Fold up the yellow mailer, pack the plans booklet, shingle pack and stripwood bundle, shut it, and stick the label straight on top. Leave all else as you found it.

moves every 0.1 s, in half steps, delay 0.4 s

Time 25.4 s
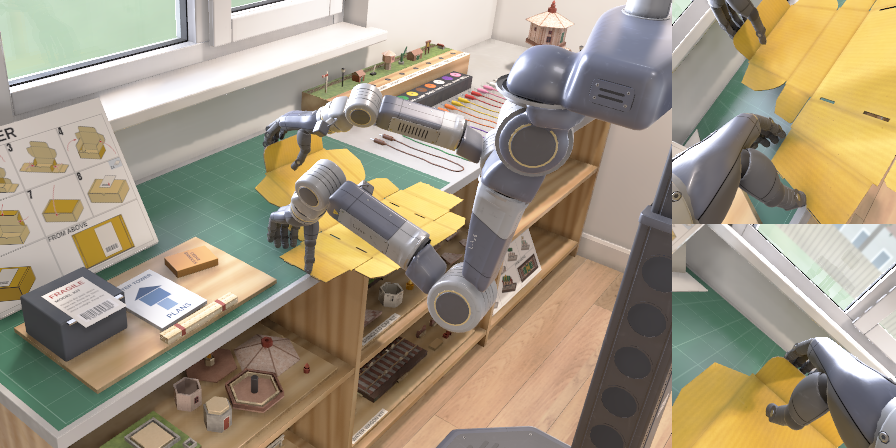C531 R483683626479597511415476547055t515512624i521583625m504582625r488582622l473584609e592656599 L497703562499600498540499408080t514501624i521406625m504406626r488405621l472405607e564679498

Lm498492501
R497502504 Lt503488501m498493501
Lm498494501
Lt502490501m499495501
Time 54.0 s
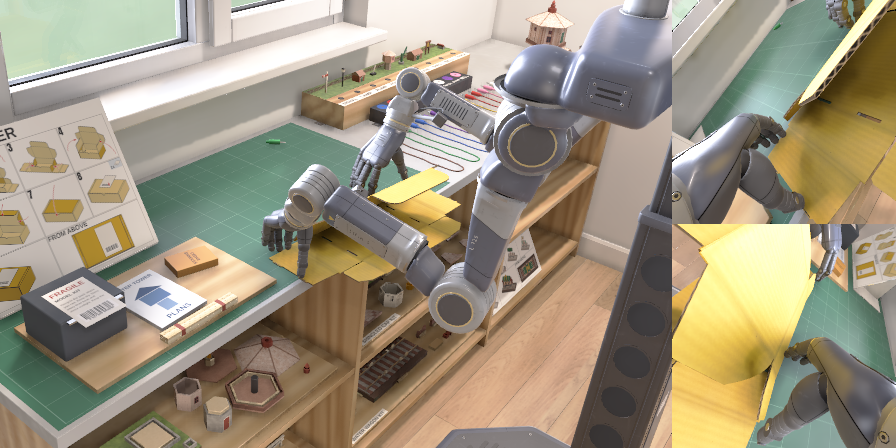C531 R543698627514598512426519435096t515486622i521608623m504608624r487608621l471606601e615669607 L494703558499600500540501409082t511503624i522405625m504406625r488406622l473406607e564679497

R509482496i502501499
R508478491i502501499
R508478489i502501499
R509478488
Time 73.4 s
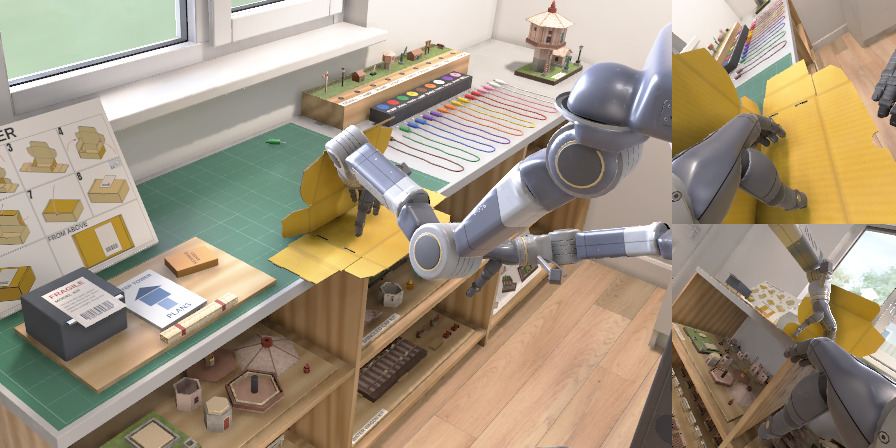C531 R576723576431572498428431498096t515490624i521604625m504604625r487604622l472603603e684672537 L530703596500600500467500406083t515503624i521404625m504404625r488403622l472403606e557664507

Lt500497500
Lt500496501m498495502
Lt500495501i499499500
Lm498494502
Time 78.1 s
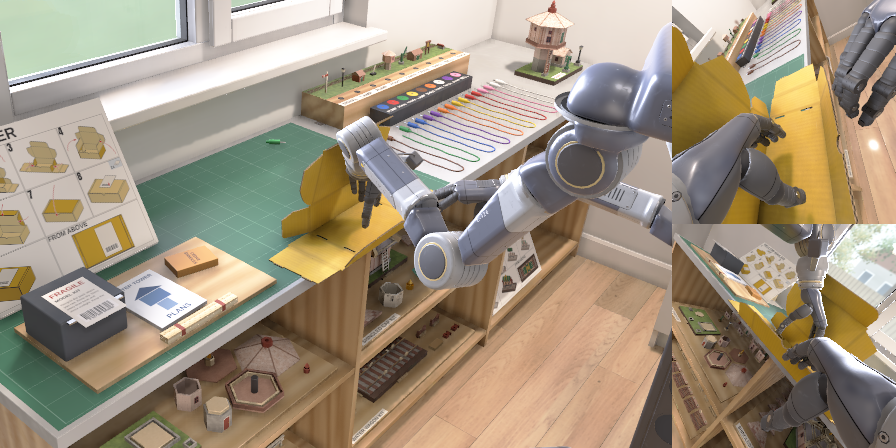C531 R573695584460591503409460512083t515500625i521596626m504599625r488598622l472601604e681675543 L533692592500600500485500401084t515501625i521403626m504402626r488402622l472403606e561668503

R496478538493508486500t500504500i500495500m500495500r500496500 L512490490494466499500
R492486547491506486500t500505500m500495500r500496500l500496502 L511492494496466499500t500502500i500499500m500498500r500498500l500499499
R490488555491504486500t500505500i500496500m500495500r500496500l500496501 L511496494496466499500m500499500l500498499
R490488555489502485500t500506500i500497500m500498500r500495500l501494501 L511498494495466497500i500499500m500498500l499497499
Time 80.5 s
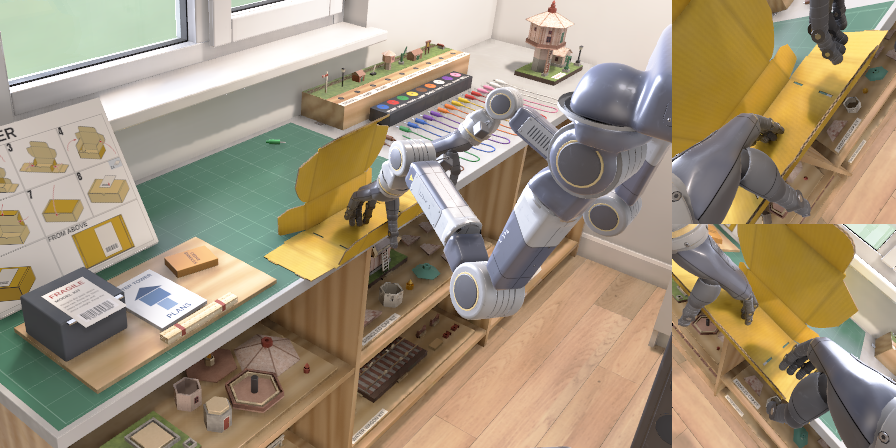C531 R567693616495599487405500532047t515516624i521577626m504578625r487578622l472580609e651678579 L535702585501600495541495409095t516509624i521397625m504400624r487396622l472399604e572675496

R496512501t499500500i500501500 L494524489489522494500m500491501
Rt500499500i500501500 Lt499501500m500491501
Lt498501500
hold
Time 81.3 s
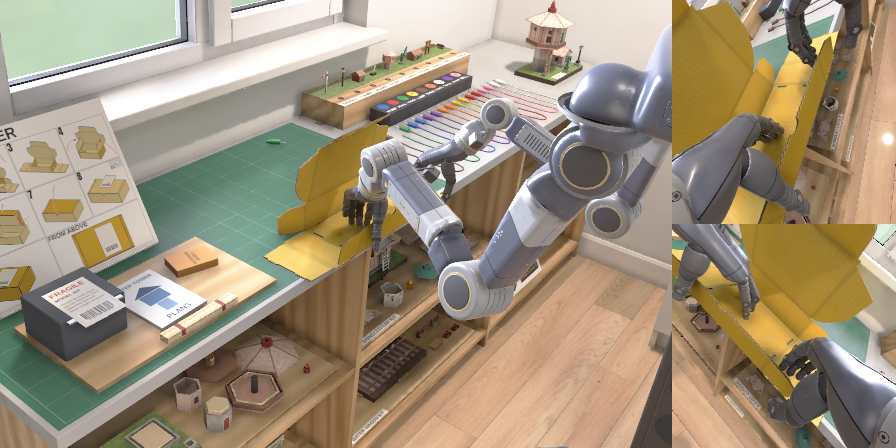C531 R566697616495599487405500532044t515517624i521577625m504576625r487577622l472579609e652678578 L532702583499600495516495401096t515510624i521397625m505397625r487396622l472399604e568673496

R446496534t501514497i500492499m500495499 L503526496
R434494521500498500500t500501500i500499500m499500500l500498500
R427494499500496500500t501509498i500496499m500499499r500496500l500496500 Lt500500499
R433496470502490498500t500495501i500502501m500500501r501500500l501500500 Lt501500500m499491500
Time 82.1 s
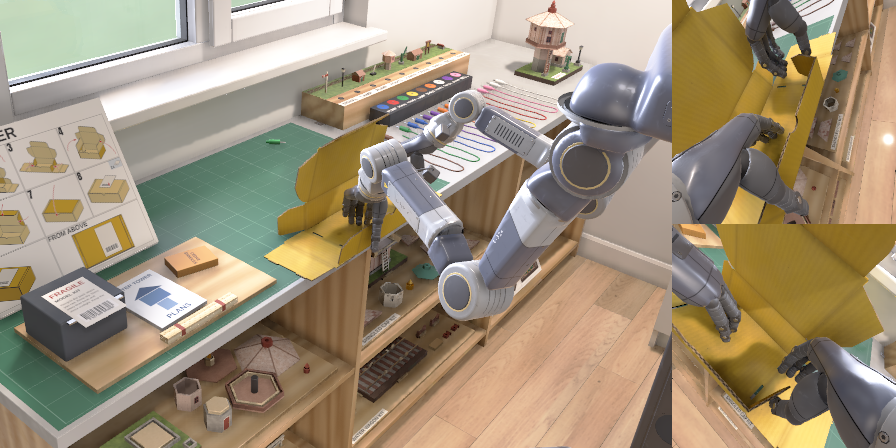C531 R546696619497599487405501530033t515524624i521571625m504574625r487571622l472573609e639672588 L532702583499600495515495401096t514509623i521397625m504396626r487396622l472399604e568673495

R505498526494504509500t502498501i500501500m500501500r500501500l500501500 Lt500487502m500504500
R520498561487508514500t502498500i500501500 Lt500494501m500508501
R539498580485512511500t501499500 Lt499497501i500507500r500506500l500504502
R549496586481512510500t500497499i500504500m500504500r500504500l500504500 Lt500501501i500506500r500507500
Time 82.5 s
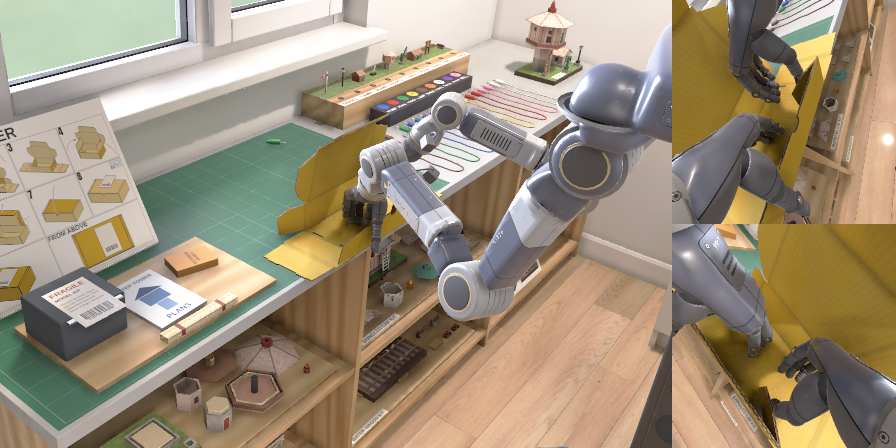C531 R542697609504600493403506524038t514520625i521573626m504573626r487573622l472575609e635671588 L532702583499600495515495401093t516507624i521402626m504396624r487402622l472403606e568673496

R553498587480508510500t499501500i500501500m500501500r500501500l500501500 Lt500501500i500505500
R550500582480506508500t499495500i500506500m500506500r500506500l500506500 Lt500502500i500504500m500505501
R543500576482504507500t499500500i500501500m500501500r500501500l500501500
R513502566487502503500t500495500i500505500m500505500r500505500l500505500 Lt500502499i500503500
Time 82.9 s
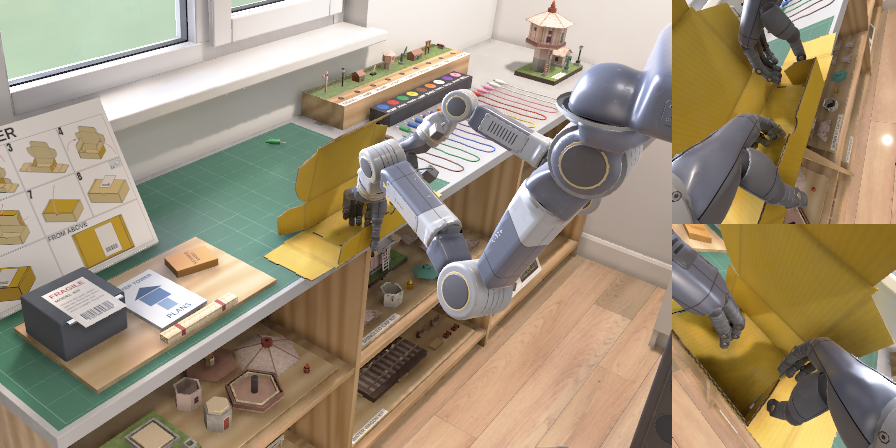C531 R549696625494598481405500531041t516518625i521574626m504574626r487575622l472577609e639672590 L532702584500600495515495401086t515502625i521404625m504398624r488408622l473407608e568673496

R474504556494502501500
R449506549 Lt500501500m500504502
R436506540
R436506513
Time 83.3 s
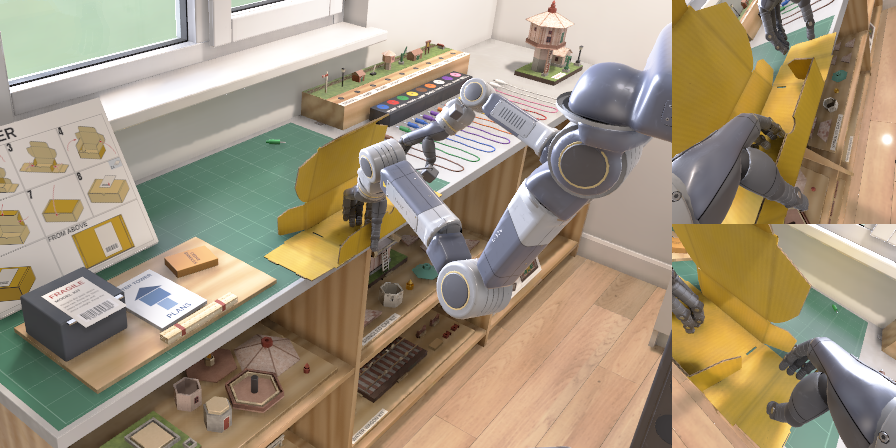C531 R556696641488594469406500534047t515516625i521578626m504578626r487579622l472581609e639668597 L532702584500600495515495401089t515505625i521404625m504398624r488410622l473409608e568673496

R441508479 Li500503501
R463512462
R490512459
R519508467 Lt500499500
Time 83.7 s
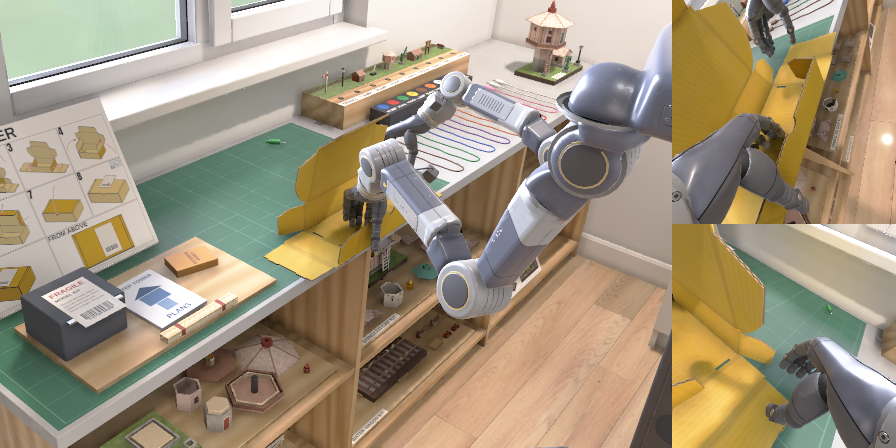C531 R544697649488594468406500534053t515513625i521581626m504581626r487581622l472584609e629659605 L532702584500600495515495401091t515508624i521404625m504398624r488410622l473409608e568673496

R546502477
R555500473
R547500459504500499500
R530500465505500497500
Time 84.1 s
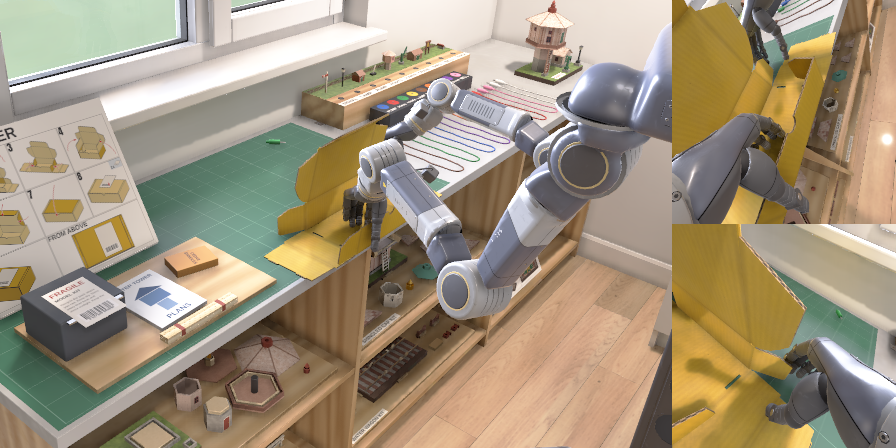C531 R541700641488594468406500535053t515513625i521581626m504581626r487581622l472584609e630662601 L532702584500600495515495401091t515507625i521404625m504398624r488410622l473409608e568673496

R512500484
Ri500498499
hold
R500498498i500498499
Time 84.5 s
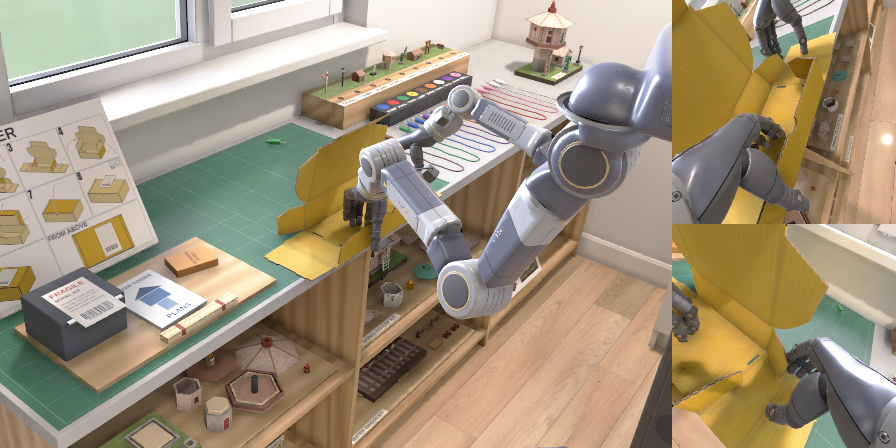C531 R551700635488595471406499535054t515513625i521582626m504581626r487581622l472584609e638670594 L532702584500600495515495401091t515507624i521404625m504398624r488410622l473409608e568673496

R495492476511498496500i500498500
R488484449526498491500
R477484434531504498500
R464490435529510510500
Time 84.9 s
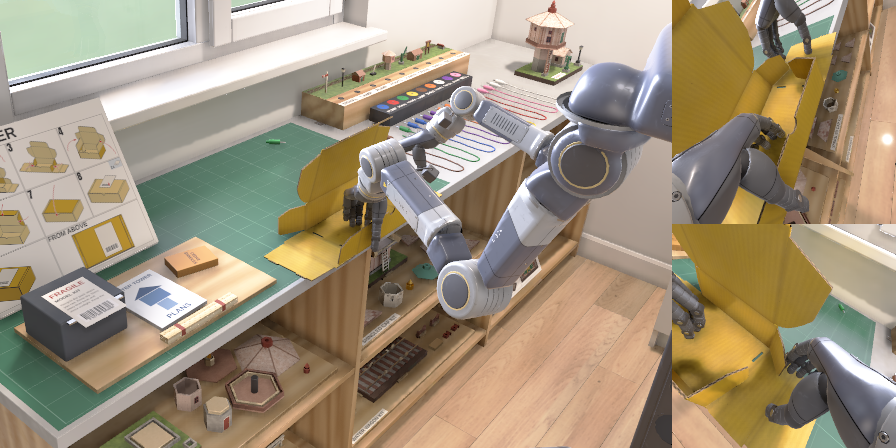C531 R551699634490595472406500535054t515512625i521581625m504581626r487581622l472584609e638670594 L532702584500600495515495401090t515507624i521404625m504398624r488410622l473409608e568673496

R456498448523514515500i501500500
R452504465519516516500
R478504487507506508500 L502524490489504496500
R516498510493494494500i501502501 L500524490489510496500
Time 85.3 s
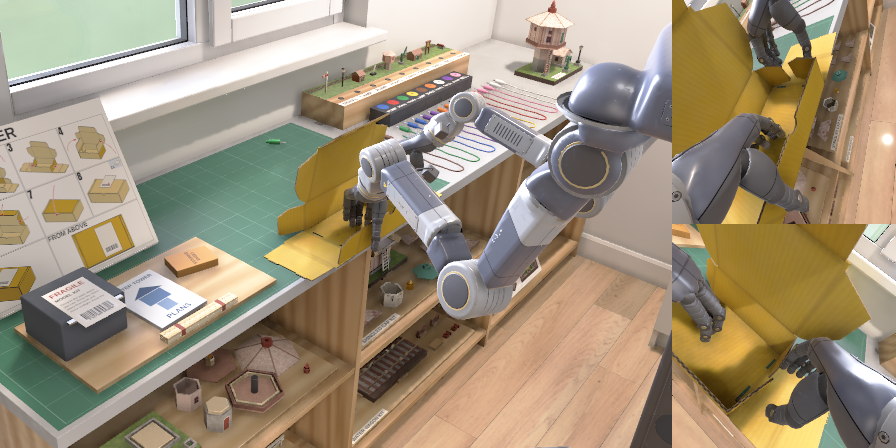C531 R545697622487599494408490539053t515512625i520579625m504581626r487581622l472584609e641674585 L532702584500600495515495401091t515507624i521404625m504398624r488410622l473409608e568673496

R535494526486488487500e497490532 L498524489489514496500
R536496534485486483500 L499524487489514496500
R537494540489488485500i500501500 L499524487488514498500
R538490545493494492500i499500500 L499522487488514498500
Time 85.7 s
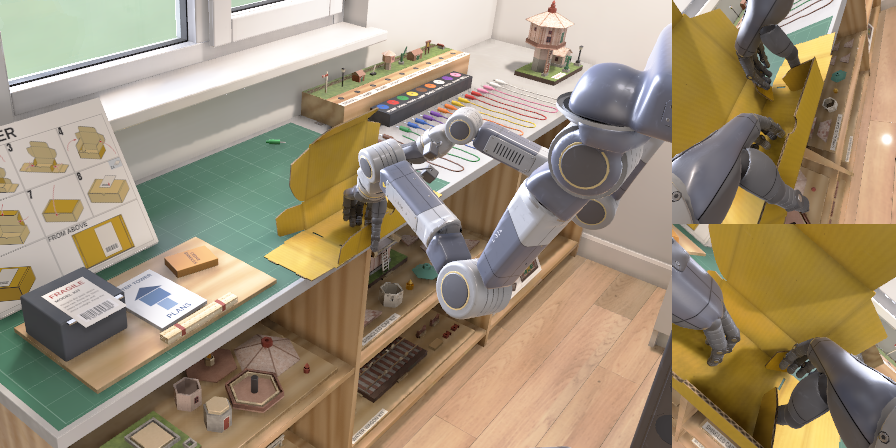C531 R543697620484599497410486541053t515512625i521579625m504581626r487581622l472584609e642675582 L531702584499600495512495401091t516507624i521404625m504398624r488410622l473409608e567673496

R528492534497498495500 L501522488489510496500
R511496515
hold
R500500498500500500500
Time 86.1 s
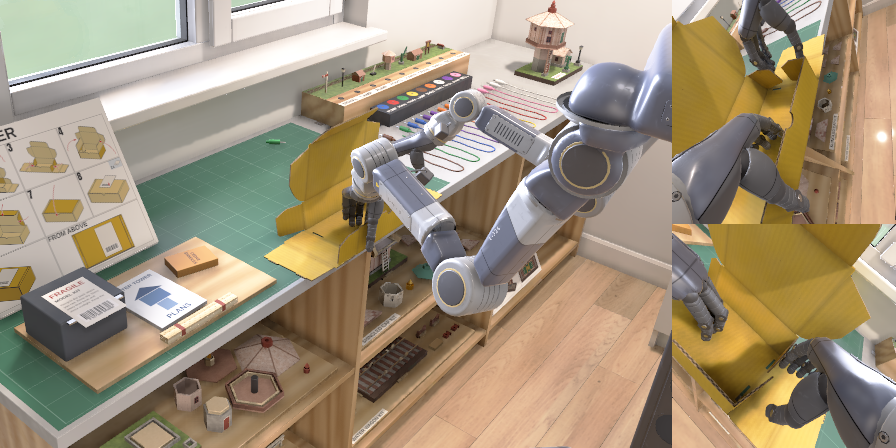C531 R551696629494599488406498534054t515512625i522581626m504581626r487581622l472584609e641673590 L530702583498600495502495400091t516507624i521403625m503398624r488410622l473409608e565672496

hold
hold
R500480510492502507500
R503452527481506514500 L504524491
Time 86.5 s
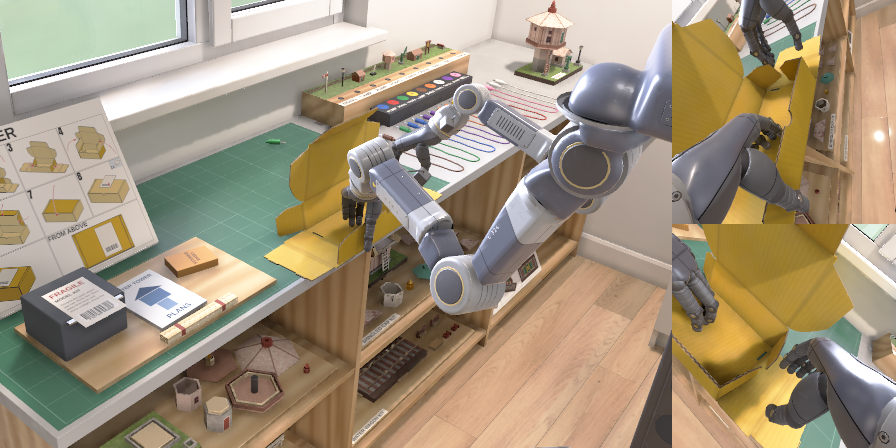C531 R553695631495599487406499534054t515512625i521581626m504581626r487581622l472584609e641672591 L530702583499600494501494400091t516507624i521403625m503398624r488410622l473409608e565672497

R504436538476510519500
R504434540475510521500
R490448539480508516500
R469470539488506510500t500501500i500499500m500498500r500499500l500499500 L504524491488500498500
R451488529493502505500t500504499i500498499
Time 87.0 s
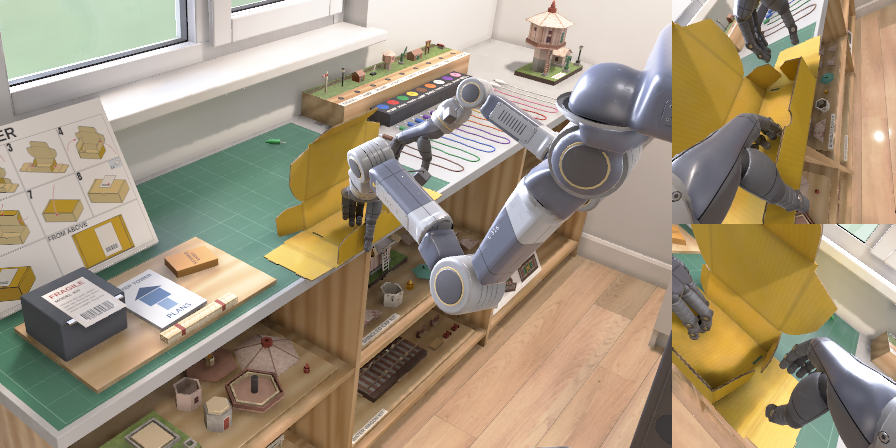C531 R553688634487597478407496537054t515512625i521581626m504581626r487581622l472584609e640670594 L530702583499600495501495400091t516507624i521404625m503398624r488410622l473409608e565672497

R443498517t500501500i500499500
R450500496t500503500i500498500m500498500r500497500l500497500
R464500476t501513498i500492499m500495499
R492498468t500502500i500499500m500499500
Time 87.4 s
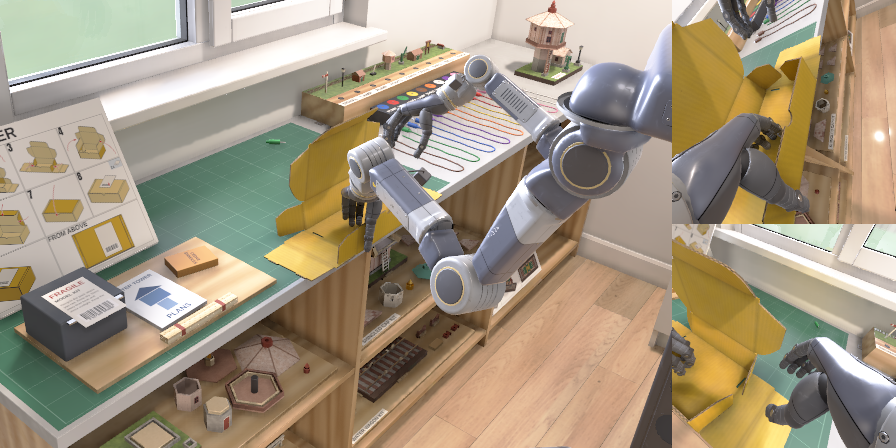C531 R549678642475591467410491543053t515512625i521580626m504580626r487581622l472583609e634664601 L530702583499600494501494400091t516507624i521404625m503398624r488410622l473409608e565672497

R525500468504500501500i501500500m500499500 L504524489488500498500
R534500472506500501500i500503500m500501500
R530500476508498500500
R525502499506498499500 L504524491489500496500
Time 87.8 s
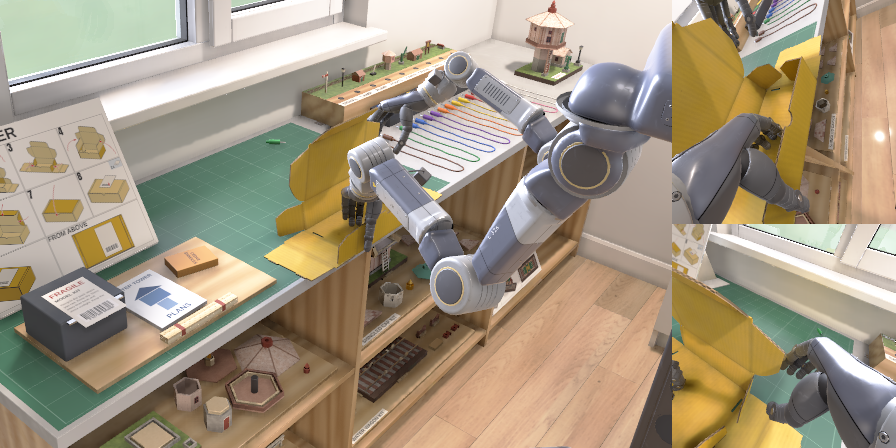C531 R539678640476591466410492543040t516521624i521575625m504577625r487578622l472580609e631663601 L530702583499600495501495400091t516507624i521404625m503398624r488410622l473409608e565672497

R523502527t500498500i500501500m500502500r500501500l500501500
R522506529506498499500t500496500i500503500m500504500r500503500l500504500 L506524491488500498500
R521514515513498499500t500498500i500501500m500501500r500501500l500501500
R517518497516496499500t500494500i500506500m500506500r500506500l501504500
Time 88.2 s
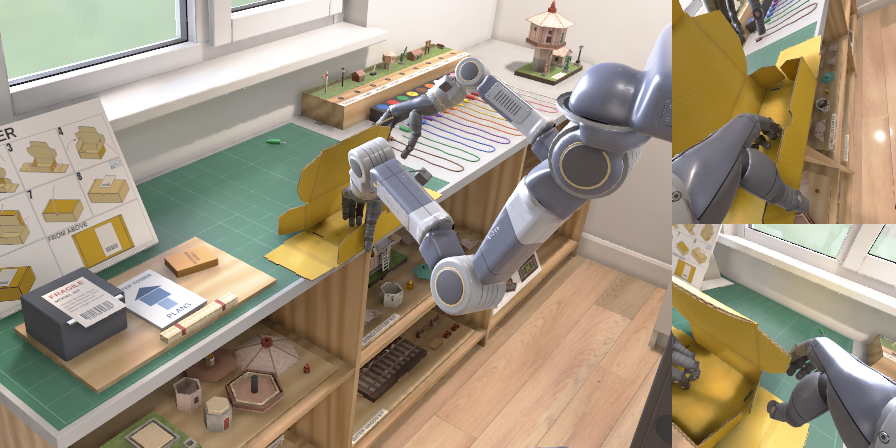C531 R546678635475592471410489542046t515517625i521578625m504577625r487578622l472580609e636668596 L530702583499600495502495400091t516507624i521404625m503398624r488410622l473409608e565672497

R513518488517496497500t500499500i500501500m500501500r500502500l500501500
R510518484517496497500t500492500i500508500m500508500r500509500l501506500 L504524491488500498500
R510520482516496499500t500499500i500501500m500501500r500501500l500503500
R510520480516496499500t500491500i500509500m500509500r500509500l500509498
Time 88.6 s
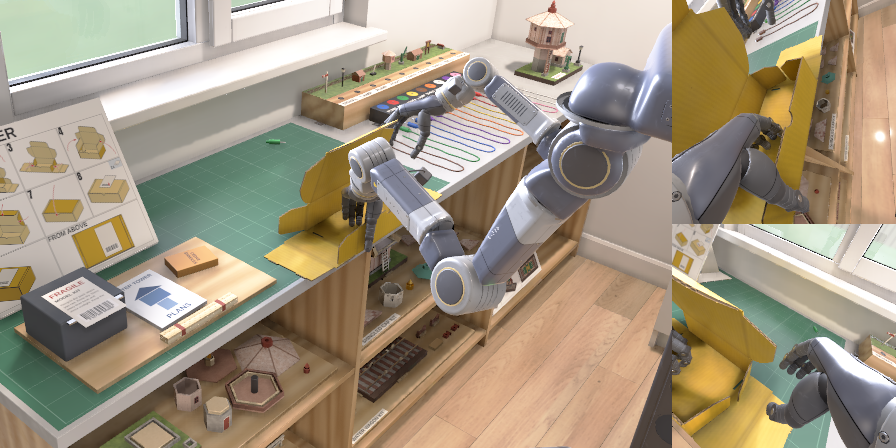C531 R551681640476594477409487540051t515514625i521580625m504580625r487580622l472582609e639669595 L530702583499600495502495400091t516507624i521404625m503398624r488410622l473409608e565672496

R510520482517496497500t500498500i500501500m500502500r500501500l500502500
R510518482519496498500t500490500i500509500m500509500r500509500l500508497 L506524491489498496500
R510518482516496499500t500492500i500507500m500507500r500507500l500505498
R507514487510498500500i500507500l500505498 L504524491488500498500
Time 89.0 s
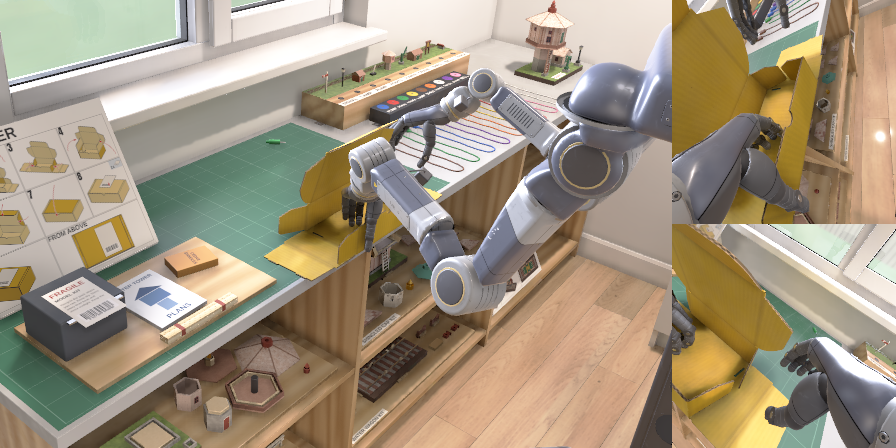C531 R554685637477597488408483535061t515509625i521585625m504585625r487586622l473588609e643673590 L530702583499600495503495400091t516507624i521404625m504398624r488410622l473409608e565672497

R503506495504500499500
Rm500501500
hold
R500500500t501498500i500503500m500503500r500503500l500502499
